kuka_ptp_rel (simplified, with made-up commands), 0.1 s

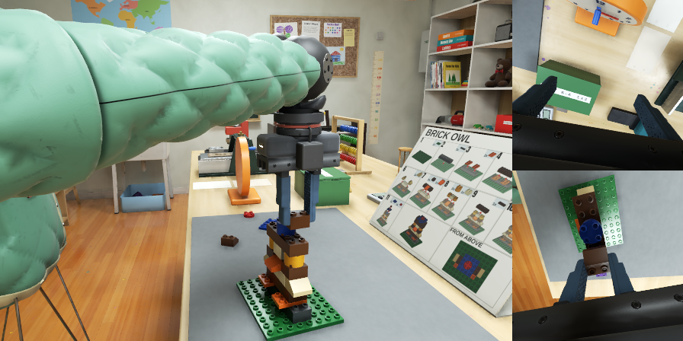R joints 127 72 -113 117 -75 96 -51, 630 -435 180, 0 0 -100, 100 8 0, 30. L joints 117 43 -99 89 -71 100 -134, 824 251 295, 0 0 -100, 0 100 0, 110. Torso joints 455. Camera 446 -894 358, 25 94 -22, 97 -26 -1

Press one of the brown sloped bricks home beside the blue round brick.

R: GRIP(20.5)
